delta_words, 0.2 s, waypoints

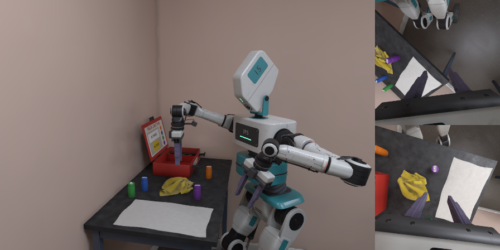R -45 449 1348, 1 100 0, -11 0 -99, 66. L 240 521 1067, -31 92 22, 55 36 -75, 66. Base. Camera 669, 0 19 98, 100 0 0

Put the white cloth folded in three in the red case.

R right 5 down 13 near 8 cw 12 tipright 1 close 16 L left 15 down 7 near 2 tipaway 4 ccw 7 tipleft 3 close 16 B500500500
